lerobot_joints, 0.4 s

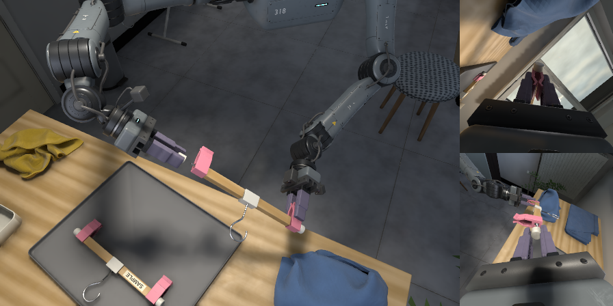R joints 114 76 -105 76 -62 49 -161, 553 -453 1074, 39 72 -57, 91 -19 38, 20. L joints 51 -5 -88 57 36 -22 -1, 663 -206 890, 88 -47 0, 28 53 80, 21. Torso joints 332. Camera 985 -420 1630, -59 11 -80, 23 97 -3
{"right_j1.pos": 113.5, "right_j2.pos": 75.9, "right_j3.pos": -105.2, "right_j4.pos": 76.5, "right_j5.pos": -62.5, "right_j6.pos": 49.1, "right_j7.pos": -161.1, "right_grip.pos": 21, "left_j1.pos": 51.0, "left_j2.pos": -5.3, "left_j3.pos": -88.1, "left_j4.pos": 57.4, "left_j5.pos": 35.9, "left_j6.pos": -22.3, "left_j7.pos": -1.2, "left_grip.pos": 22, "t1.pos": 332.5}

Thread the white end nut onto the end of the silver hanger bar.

{"right_j1.pos": 112.6, "right_j2.pos": 75.7, "right_j3.pos": -104.6, "right_j4.pos": 77.8, "right_j5.pos": -61.0, "right_j6.pos": 47.9, "right_j7.pos": -159.6, "right_grip.pos": 0, "left_j1.pos": 50.9, "left_j2.pos": -5.3, "left_j3.pos": -88.0, "left_j4.pos": 57.2, "left_j5.pos": 36.0, "left_j6.pos": -22.1, "left_j7.pos": -1.0, "left_grip.pos": 0, "t1.pos": 332.6}
